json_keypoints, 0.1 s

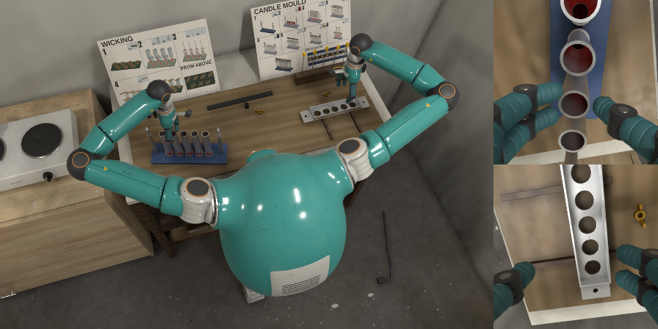R 387 -387 1024, 1 1 -100, 100 -10 1, 66, tips 0 -42 146, 12 41 147, -12 41 147. L 386 266 1028, 3 0 -100, -96 29 -2, 25, tips 0 23 145, 12 -19 146, -12 -21 146. Base. Camera -417 200 2193, 46 -11 -88, -27 -96 -2
{"right": {"points": [386.5, -388.5, 1144.3, 344.7, -383.2, 1024.1, 429.8, -391.5, 1024.5], "thumb": [0.0, -42.1, 145.5], "index": [11.5, 40.6, 147.0], "middle": [-11.5, 40.6, 146.8]}, "left": {"points": [382.9, 265.7, 1148.4, 364.3, 272.3, 1027.9, 407.7, 259.2, 1029.0], "thumb": [0.0, 22.6, 144.8], "index": [11.5, -18.5, 145.9], "middle": [-11.5, -21.2, 146.0]}, "base": [0.0, 0.0, 0.000]}

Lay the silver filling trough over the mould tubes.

{"right": {"points": [404.6, -384.9, 1091.3, 363.3, -383.4, 970.7, 449.3, -384.2, 971.9], "thumb": [0.0, -42.5, 145.5], "index": [11.5, 41.1, 147.0], "middle": [-11.5, 41.1, 146.8]}, "left": {"points": [366.8, 282.7, 1192.4, 343.7, 288.5, 1071.8, 396.1, 277.6, 1073.1], "thumb": [0.0, 26.2, 144.7], "index": [11.5, -24.6, 145.9], "middle": [-11.5, -24.6, 146.1]}, "base": [-0.2, -0.2, 0.000]}
